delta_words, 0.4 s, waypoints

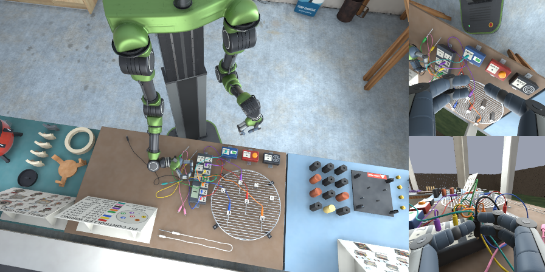R -74 1460 418, 85 -1 -52, -52 -6 -85, 4, tips 0 -11 125, 12 9 129, -12 11 129. L 224 1306 605, -25 95 -20, 94 29 18, 22, tips 0 20 130, 12 -19 131, -12 -19 130. Base. Camera 2389, 0 91 41, 100 0 0

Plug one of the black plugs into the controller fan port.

R right 7 down 2 near 4 tipaway 0 close 4t500508496i500493496m500493496 L right 0 tipaway 0 open 1t500500500i500500500m500499500 B500500500
